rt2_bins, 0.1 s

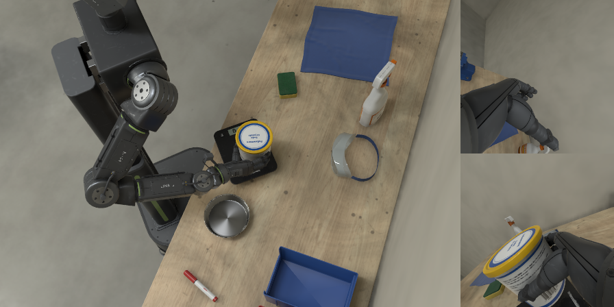R 282 -310 160, 66 69 -29, 72 -69 0, 81, tips 11 -7 103, 17 98 98, 2 96 102, -12 93 100, -24 91 84. L 506 83 536, 48 -88 -1, -86 -47 18, 81, tips 13 10 103, 18 -89 104, 3 -89 105, -11 -90 102, -24 -88 86. Camera 77 -979 1569, 9 43 -90, 91 -40 -10

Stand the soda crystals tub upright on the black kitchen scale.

0 124 136 116 128 128 128 10 128 128 128 128 128 128 128 128 128 128 128 128 128 128 128 128 128 128 128 128 128 0 128 128 128 128 128 128 128 128 128 128 128 128 128 128 128
